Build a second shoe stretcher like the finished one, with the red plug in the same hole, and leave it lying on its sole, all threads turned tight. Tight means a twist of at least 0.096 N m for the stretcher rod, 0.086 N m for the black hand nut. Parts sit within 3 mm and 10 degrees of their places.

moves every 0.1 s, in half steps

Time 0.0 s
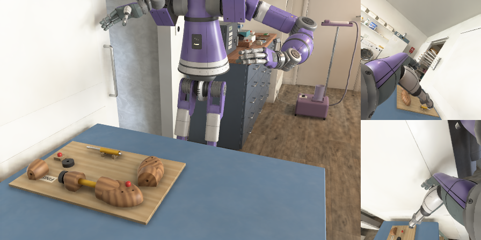C524 R431531563458550424413504550096t515488623i521606624m504606625r487607622e420474620 L553557510401514503509541591096t515512623i521394624m504394625r487393622e637544591

hold
B500502499
B501507497
B501514494
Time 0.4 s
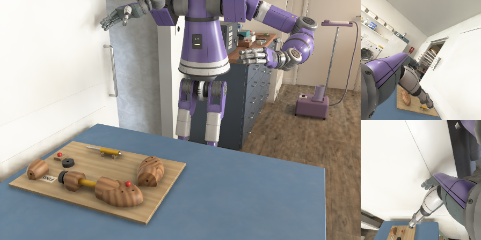C524 R431531563458550424414504550096t515488623i521606624m504606625r487607622e421474620 L553557509401515504510541591096t515512623i521394624m504394625r487393622e638544590

B502521491
B503527488
B503530487
B503533486
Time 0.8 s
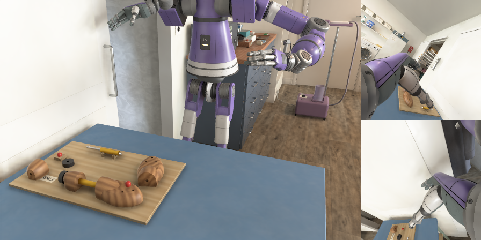C524 R439531561456550426415504553096t515488623i521606624m504606625r487607622e430474618 L559557503401515507512541590096t515512623i521394624m504394625r487393622e646544581

B503533486
B504532485
B504530486
B503527488
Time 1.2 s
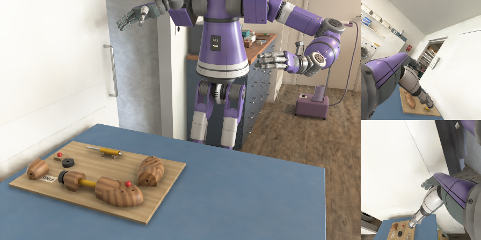C524 R449531557452550428418504557096t515488623i521606624m504606625r487607622e442474615 L567557493402514512517541590096t515512623i521394624m504394625r487393622e656544569

B502522491
B501515494
B500508496
B502503499
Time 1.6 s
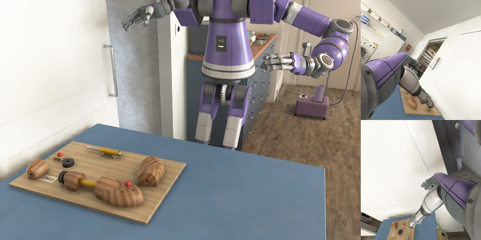C524 R454531556451550429419504559096t515488623i521606624m504606625r487607622e448474614 L570557490402514514518541589096t515512623i521394624m504394625r487393622e662544563

B510503500
B522508500
B535513500
B544518501
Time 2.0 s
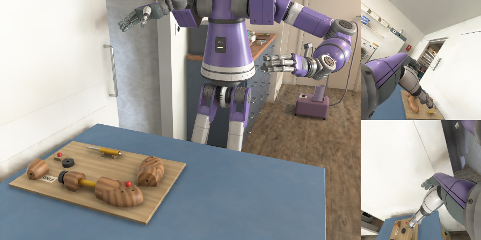C524 R452531544451550429419504558096t515488623i521606624m504606625r487607622e447474605 L568557479402514513518541589096t515512623i521394624m504394625r487393622e660544554

B551521500
B556522500
B558523500
B557522501
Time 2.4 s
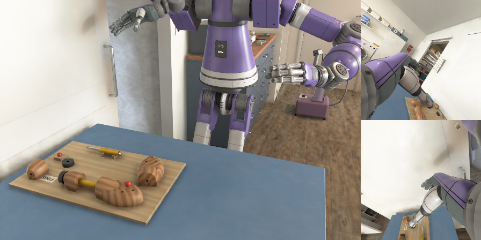C524 R448531517451550429419504558096t515488623i521606624m504606625r487607622e444474579 L565557452402515513518541589096t515512623i521394624m504394625r487393622e657544528

B553521500
B546518500
B538515500
B528511500
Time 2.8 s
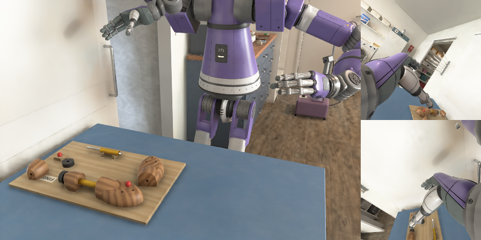C524 R446532496451550429419504558096t515488623i521606624m504606625r487607622e441474557 L563557431402514513518541590096t515512623i521394624m504394625r487393622e655544506

B516507500
hold
hold
hold
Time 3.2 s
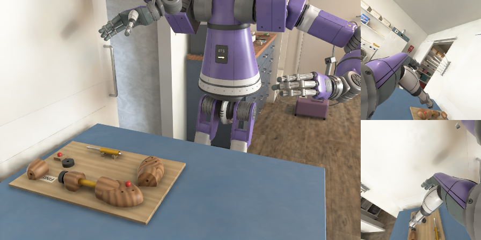C524 R446531495451550429419504558096t515488623i521606624m504606625r487607622e441474552 L563557429402514513518541589096t515512623i521394624m504394625r487393622e655544501

hold
hold
hold
hold
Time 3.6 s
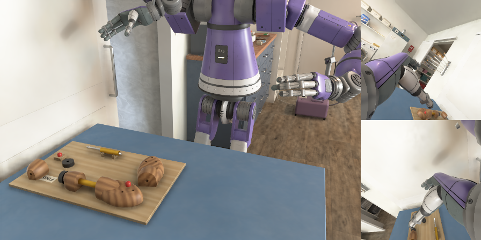C524 R446531494451550429419504558096t515488623i521606624m504606625r487607622e441474552 L562557429402514513518541589096t515512623i521394624m504394625r487393622e655544502

hold
hold
hold
R499506498 L500506500
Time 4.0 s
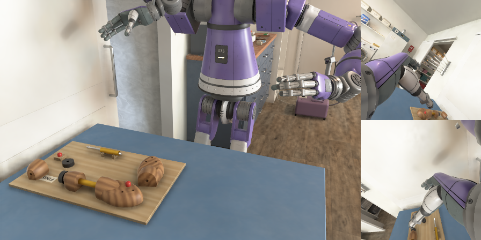C524 R446531494451550429419504558096t515488623i521606624m504606625r487607622e441474552 L562557429402514513518541589096t515512623i521394624m504394625r487393622e655544502

R498520497502500499500e484526486 L500520500502500499500e500500493
R497544492505500497500e465566470 L499540498503500498500e500506488
R492584484513500494500e457592454 L499554498503500498500e497520488
R488608481516500492500e468590449 L499550498e496528490
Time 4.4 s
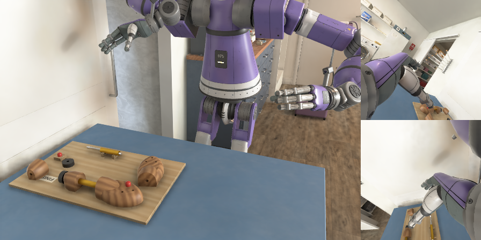C524 R445546492453557433419503559096t515488623i521606624m504606625r487607622e435486546 L562567429402516514519538590096t515512623i521394624m504394625r487393622e654546500

R492602486514500492500e477578455 L500544500e499530494
R496596490512500493500e480578461 L500538500e498536497
R497588495513500494500e482574467 L501534502e500536500
R497586495511500495500e484574470 L500534500e498540501
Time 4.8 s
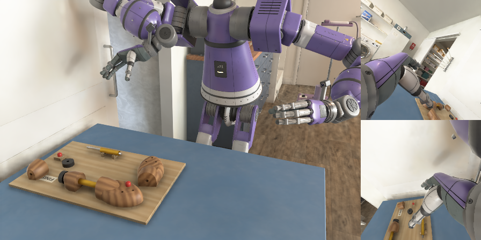C524 R444568490456566439419501559096t515488623i521606624m504606625r487607622e431504536 L562576429402516514519539590096t515512623i521394624m504394625r487393622e654553499

R498574497508500495500e486566478 L500530500499500503500e498538501
R499570498508500495500e488562481 L500528500e499536503
R499562498507500496500e490556485 L500526500498500501500e499536503
R500544500505500497500e492546491 L500516500497500502500e500534504
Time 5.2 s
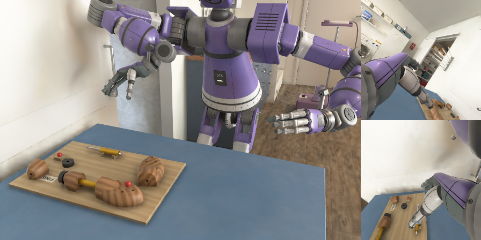C524 R444583490459571443419500559096t515488623i521606624m504606625r487607622e428518532 L562582429402515513518540590096t515512623i521394624m504394625r487393622e654562499

R500516500e496522498 L500502500e502518503
hold
hold
hold
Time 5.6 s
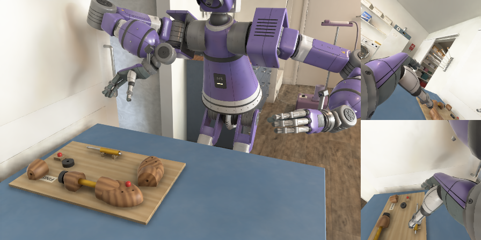C524 R444584490459571443419500559096t515488623i521606624m504606625r487607622e427520532 L562581429402514513518541589096t515512623i521394624m504394625r487393622e654564500

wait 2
Rr500498500
Ri501500500m501500500r500475500
Ri502500500m502500500r501445484
Ri502500500r502441459
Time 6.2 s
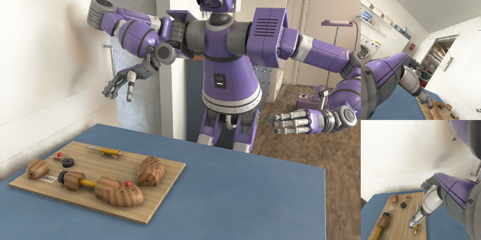C524 R444584490459571443419500559096t515488623i522605624m504606625r487591622e427521532 L562582429402514513518541590096t515512623i521394624m504394625r487393622e654564500

Rr502462446
Rr501489464
Rr501499484
Rr501500495
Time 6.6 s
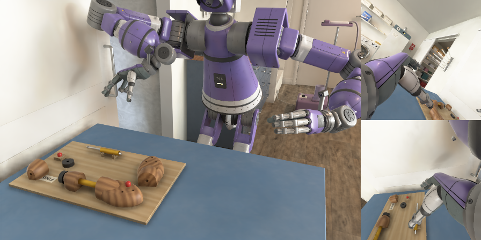C524 R444584490459571443419500559096t515488623i523606624m506606625r490541569e427521532 L562582429402514513518541590096t515512623i521394624m504394625r487393622e654564500

hold
Lr500503501
Li501500500m501500500r500525500
Li502500500m502500500r501555484
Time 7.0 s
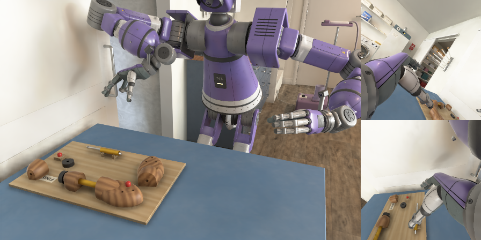C524 R444584490459571443419500559096t515488623i523606624m506606625r490540566e427521532 L562582429402514513518541590096t515512623i521394624m504394625r487401623e654564500

Li502500500r502559458
Lr502538446
Lr501511464
Lr501501484
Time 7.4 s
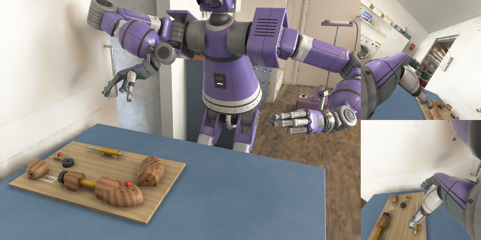C524 R444584490459571443419500559096t515488623i523606624m506606625r490540566e427521532 L562582429402514513518541590096t515512623i523394624m506394625r489460571e654564500

Lr501500495
hold
R502502496497502499500 Lr500500499
R508504486491506494500
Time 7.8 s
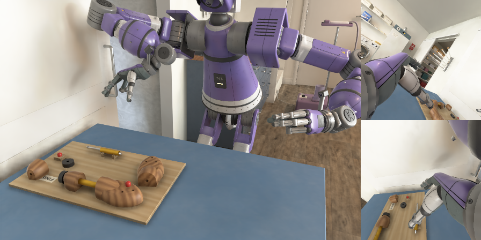C524 R444584489459571443420501559096t515488623i523606624m506606625r490540566e428521531 L562582429402514513518541590096t515512623i523394624m506394625r490460566e654564500

R515508474487510487500e500516488
R522512463481514481500e500530481
R529516451474520474500e502536477
R535520443468528468500e503540475 L500500500
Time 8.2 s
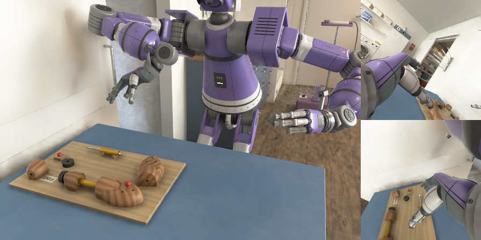C524 R448586483461569439426517565096t515488623i523606624m506606625r490540566e428526528 L562582429402514513518541590096t515512623i523394624m506394625r490460566e654563500

R542520439466534460500e505550474
R549520434466542453500e506558472
R551522435467550447500e510568470
R553518434466558441500e511570476
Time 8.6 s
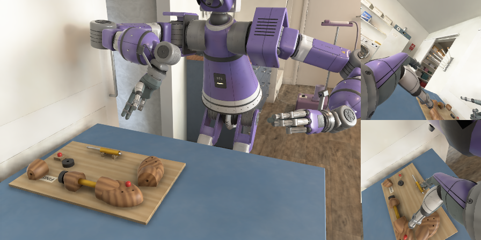C524 R458590469463565433459553574096t515488623i523606624m506606625r490540566e430539521 L562582429402514513518541590096t515512623i523394624m506394625r490460566e654564500

R552520439473562437500e511576484
R548520442478570431500e515580486
R541522449485574431500e516580492
R534522453493576432500e520580497
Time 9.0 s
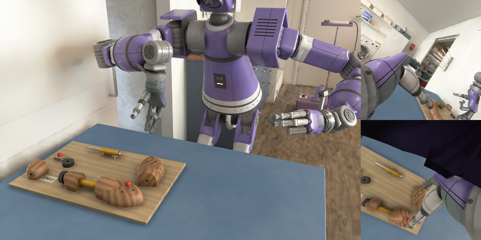C524 R470595455464573442537568563096t515488623i523606624m506606625r490540566e433556517 L562582429402514513518541590096t515512623i523394624m506394625r490460566e654564500

R524522459498574433500e521578503
R517522466505572436500e520574509
R509522473511566442500e520566509
R502522477514560447500e519558512
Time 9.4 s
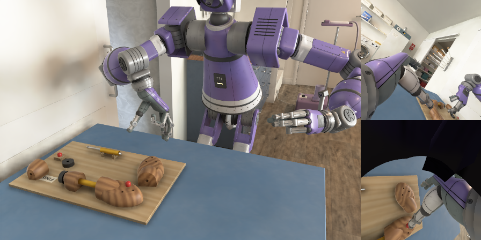C524 R474601448477590463589534529096t515488623i523606624m506606625r490540566e438571518 L562582429402514513518541590096t515512623i523394624m506394625r490460566e654564500

R499522484514552451500e517550515
R495520489513542461500e514540515
R495516492509530473500e511530510
R497510495507520484500e507520507
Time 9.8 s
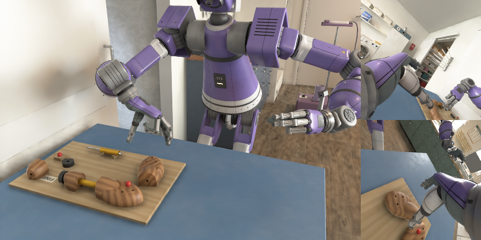C524 R474605446495597477600506501096t515488623i523606624m506606625r490540566e441580521 L562582429402514513518541590096t515512623i523394624m506394625r490460566e654564500

R499504498505510492500
R500502500501502497500
hold
hold
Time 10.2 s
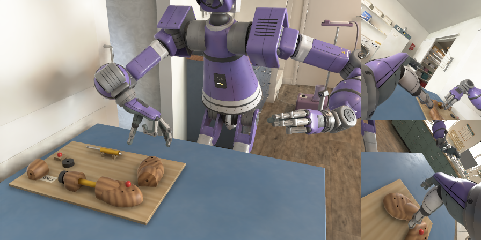C524 R475606446499598479600499494096t515488623i523606624m506606625r490540566e442582521 L562582429402514513518541590096t515512623i523394624m506394625r490460566e654564500

hold
R498522501t500501500i500497501m500499500 L483508487501498494500t500495501i500509501m500506500
R498542501t500511503i500492503m500494501r500500499 L460518473502496487500t500489501i500513501m500511500
R500552500t500502501i500498501m500498500r499500500 L440526460504492481500t500492501i501507500m500512500
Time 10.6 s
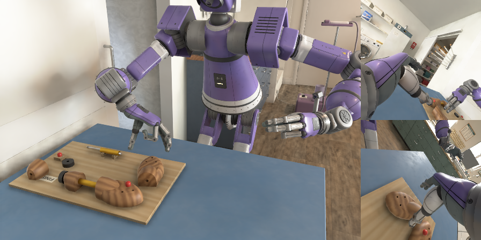C524 R474612446499598479600500494094t515493624i523601626m506603626r490540565e442583523 L557585425403520511519538590086t515505624i523405625m506402625r490460566e653564496

R500546500499500503500t500501500m500498500 L431530453505490478500t500494500i501504500m500505500
R498530501r500500501 L430530456505490478500t500499500i500501500
L433528461505490478500t500488501i500507501m500504500r500500499
L431526465506490475500t500498500i500501500m500501500r500501500
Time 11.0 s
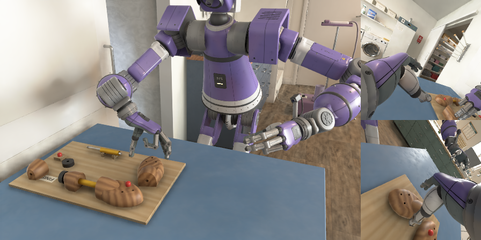C524 R474617446498598479600501494096t515491624i523602625m506603626r490540566e443586524 L542592415407535506518531593074t515497625i524409626m506407625r490460566e646567483

L427526466507490474500t500485501i500507501m500507500r500500498
R500500500 L421526467507488474500t500503500i500498500m501500500r500500501
L417524472507488470500
L411522478508488467500t500507499i500496499r500500501
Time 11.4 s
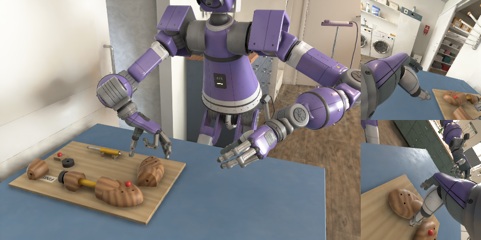C524 R474617446498598479600501494096t515491624i523602625m506603626r490540566e443586524 L525598408416554501516522596074t515497625i524409626m507408625r490460566e635573471

R500500500 L412518487508486467500m500499500
L415514496508486467500
L423506505508486467500
L429502514509486466500
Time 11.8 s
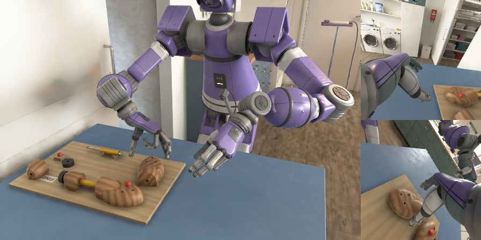C524 R474617446498598479600501494096t515491624i523602625m506603626r490540566e443586524 L507601408432573498510512599076t515499624i524408625m507408625r490460566e616582460

L436498526508486464500
L443492533508486464500
L450486545509486466500e402490467
L458486550509488469500e406482474
